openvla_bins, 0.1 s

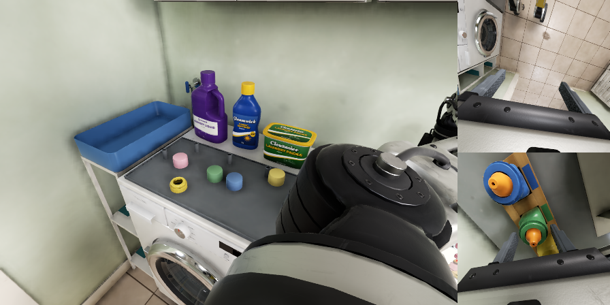R 536 64 610, 0 83 56, -71 40 -58, 66. L -365 85 -14, 0 82 57, -45 50 -74, 110. Base. Head -63 34. Camera 513, 0 -83 -56

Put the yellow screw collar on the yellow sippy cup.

127 120 123 128 127 128 153 128 128 128 128 128 128 255 128 128 128 128 128
